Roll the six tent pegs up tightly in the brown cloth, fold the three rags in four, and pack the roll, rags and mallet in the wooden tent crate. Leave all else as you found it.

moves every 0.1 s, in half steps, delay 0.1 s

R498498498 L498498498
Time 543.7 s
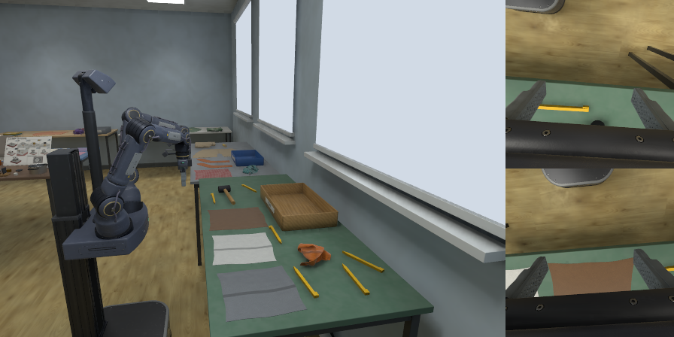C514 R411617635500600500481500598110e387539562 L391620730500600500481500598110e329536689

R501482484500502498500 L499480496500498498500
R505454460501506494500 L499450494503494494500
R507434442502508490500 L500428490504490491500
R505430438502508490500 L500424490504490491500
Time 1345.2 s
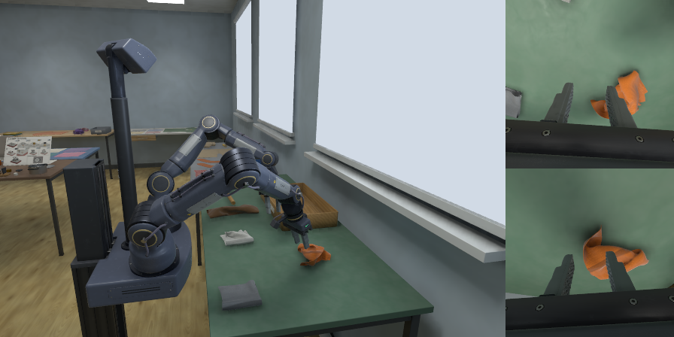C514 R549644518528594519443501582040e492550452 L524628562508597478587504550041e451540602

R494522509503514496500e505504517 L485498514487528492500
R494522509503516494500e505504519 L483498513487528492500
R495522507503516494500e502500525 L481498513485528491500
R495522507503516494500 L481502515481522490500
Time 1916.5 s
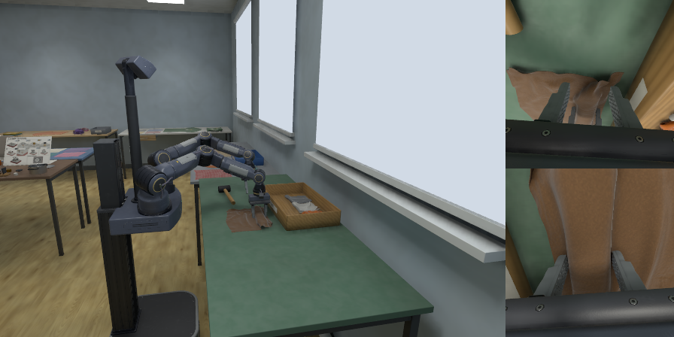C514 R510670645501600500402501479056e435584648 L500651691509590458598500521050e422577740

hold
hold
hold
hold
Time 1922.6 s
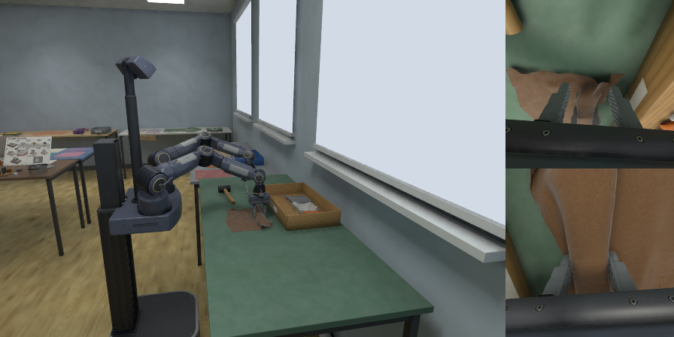C514 R510670645500600500402500479042e436584648 L500651691509590458598500521050e422577740

hold
hold
hold
hold
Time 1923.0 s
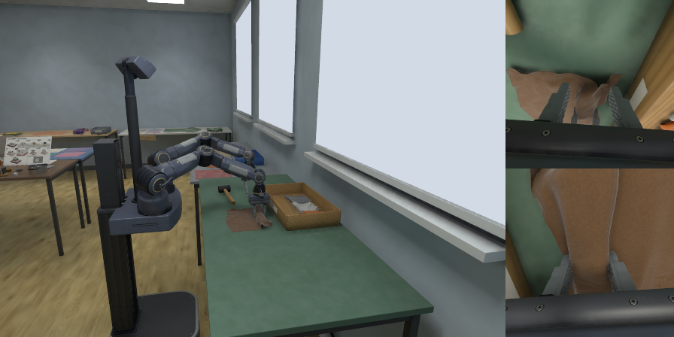C514 R510670645501600500402500479042e436584648 L500651691509590458598500521050e422577740

hold
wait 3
R498498498
hold
R498498498500500500496
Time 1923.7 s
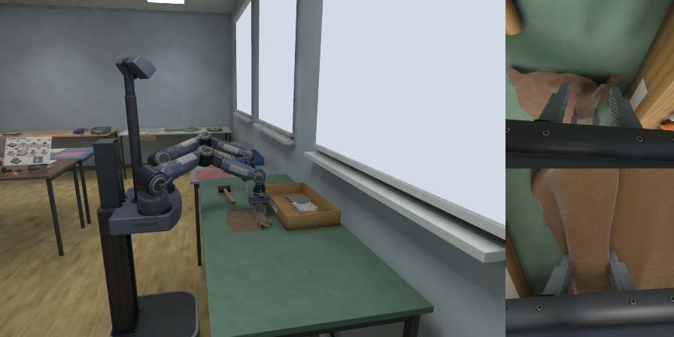C514 R510670645500600500402500479042e436584648 L500651691509590458598500521050e422577740

R498500498
R498500498500500500510
R498500498500500500508
hold
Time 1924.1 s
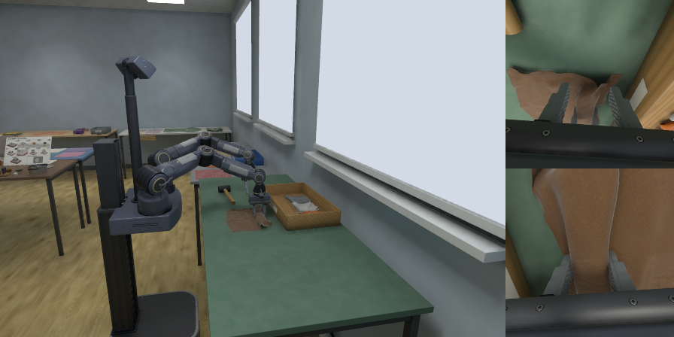C514 R510669645500600499402500479041e436584648 L500651691509590458598500521050e422577740

R498498498500500500497
hold
hold
hold
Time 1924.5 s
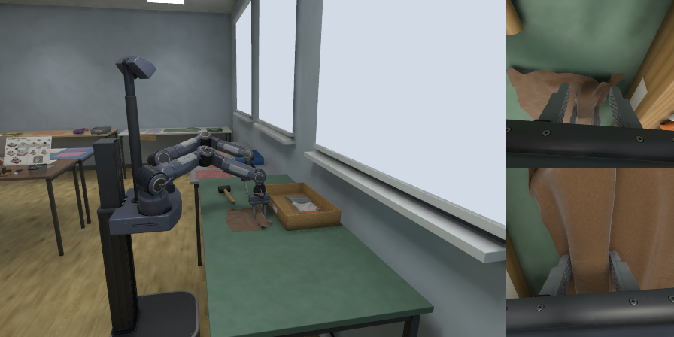C514 R510670645500600499402500479048e436584648 L500651691509590458598500521050e422577740

hold
hold
R498500498
R498502498
R498504498502500500500
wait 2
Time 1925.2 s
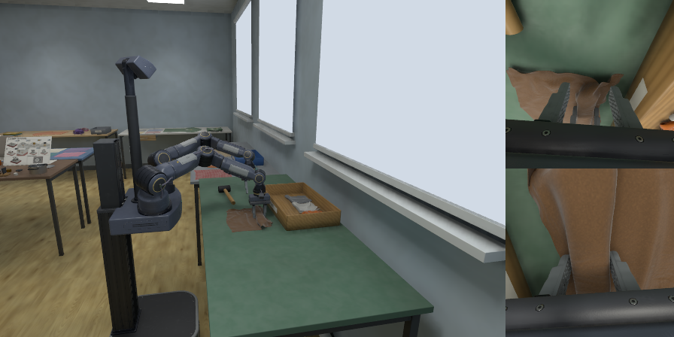C514 R510670645500600500402500479048e436584648 L500651691509590458598500521050e422577740

hold
R498500498
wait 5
R496500497500500500496
hold
hold
hold
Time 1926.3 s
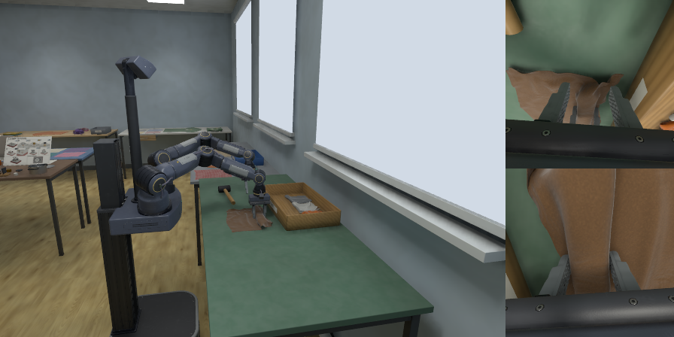C514 R510670645500600500402500479048e436584648 L500651691509590458598500521050e422577740

R498500498500500500496
hold
R498500498500500500496
hold
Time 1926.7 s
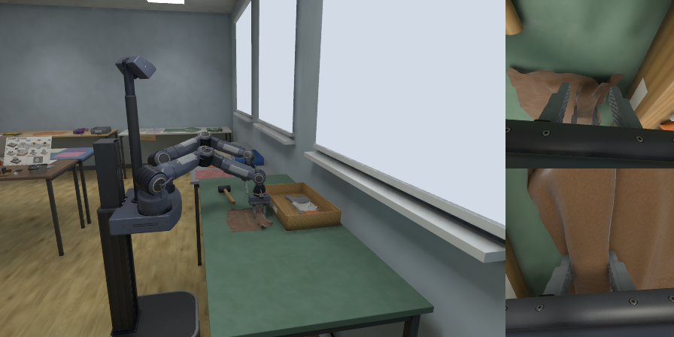C514 R510670645500600500402500479041e436584648 L500651691509590458598500521050e422577740

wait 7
R498498498500500500505
R498494498
R498492500
R498492500
R498492498500500500505
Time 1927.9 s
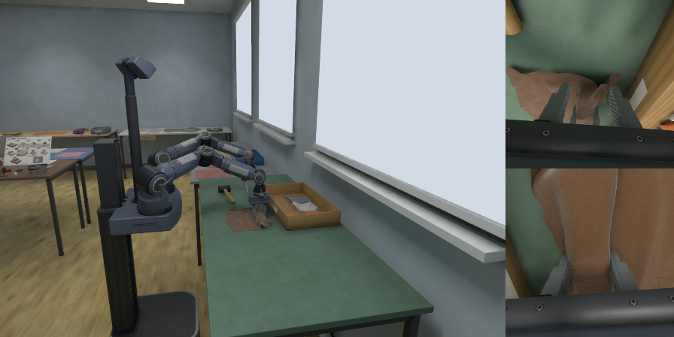C514 R510669645500600500402500479042e436584648 L500651691509590458598500521050e422577740

R499496496500500498505
R499494496
R498490498
R498488500
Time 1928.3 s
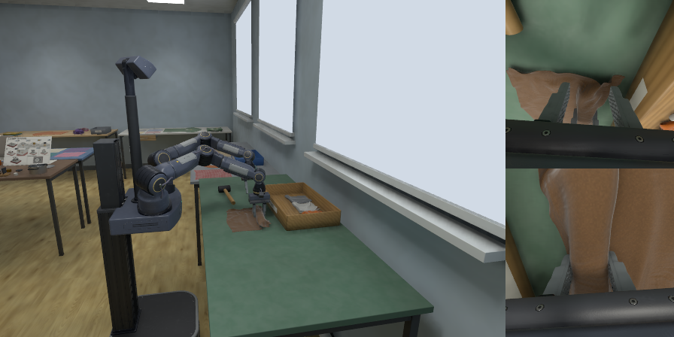C514 R510668645501600500402500479041e435583648 L500651691509590458598500521050e422577740

R498488500
R498490498500500500505
R498488498500500500505
R498492498502500500505
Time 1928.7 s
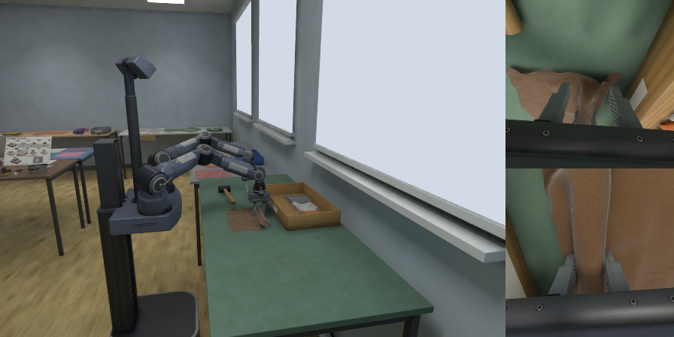C514 R510666645500600499402500480031e435582648 L500651691509590458598500521050e422577740

R498496498502500500505
R499500496500500500505
R498498498500500500505
hold
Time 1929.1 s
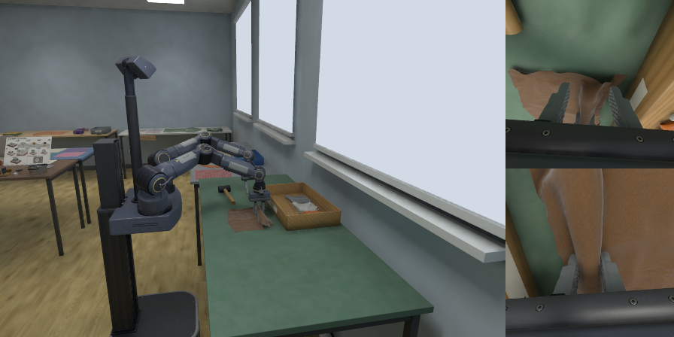C514 R510665645500600500402500479026e435581648 L500651691509590458598500521050e422577740

R498500498
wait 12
R498488498
R498478498
R496472497500500500505
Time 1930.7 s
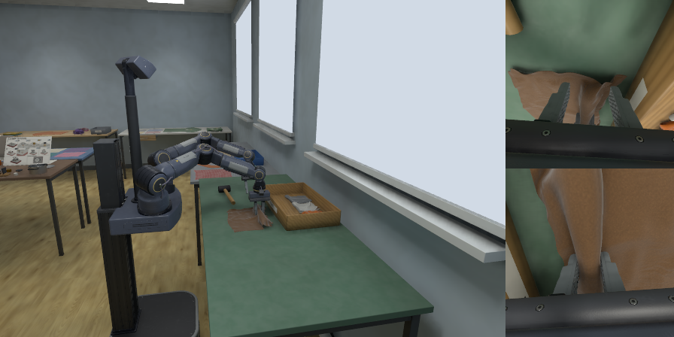C514 R510665645500600500402500480026e435581648 L500651691509590458598500521050e422577740

R496472497500500500505
R498470498
R496472497500500500505
R491474496500500500505
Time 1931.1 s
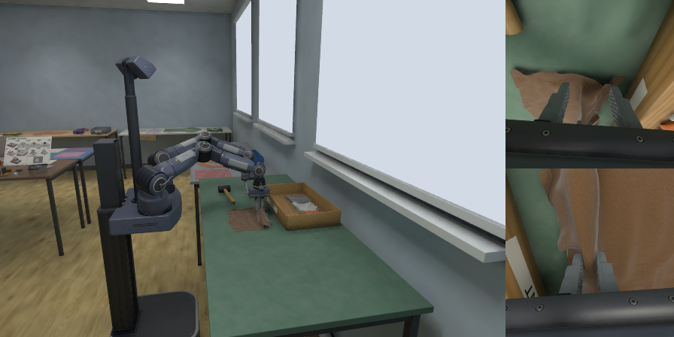C514 R509659645500600500402500480017e434578648 L500651691509590458598500521050e422577740

R489476496500500500505
R487476496500500500505
R485476493500500500505
R489482496500500500505
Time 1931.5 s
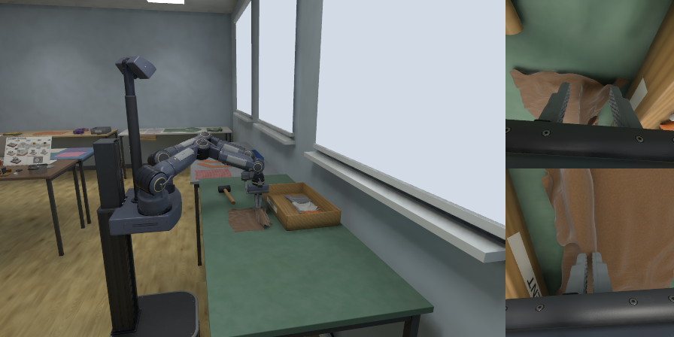C514 R508654644500600500402500480007e432574649 L500651691509590458598500521050e422577740

R494490497500500500505
R498496498500500500505
R498498498500500500490
R492500490 L492498490504500501485
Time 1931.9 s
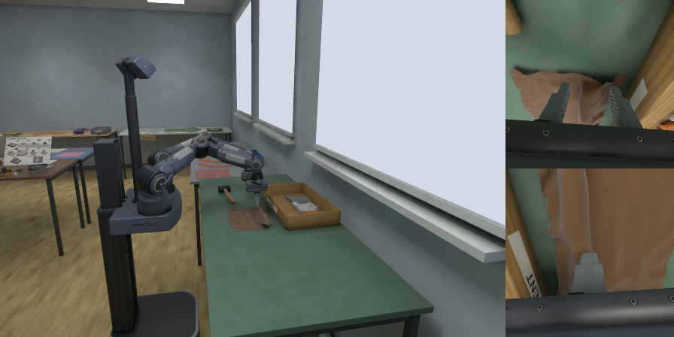C514 R506652644500600500402500480000e430573649 L500651691509590458598500521050e422577740

R477502471 L474500473514500503500
R466502455 L459502458522500504470
R461502448 L454502451524500504500
R461504448 L454502453523500506464
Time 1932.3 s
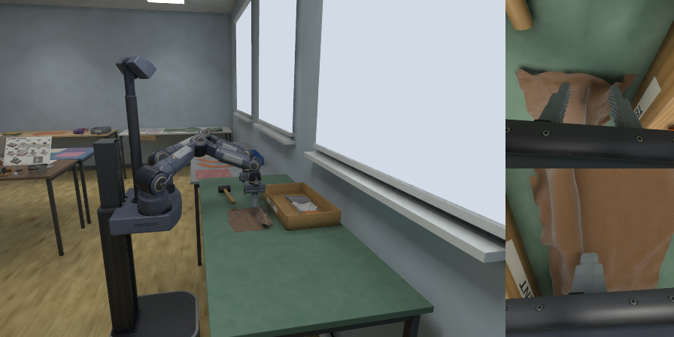C514 R502652639500600500402500480000e428570650 L495651686508594466598500521043e423572737

R460504450 L454502453523500506500
R463508448 L456504453524500504486
R465516449 L458512452522500504500
R468522451 L462522452517500505500e526490458
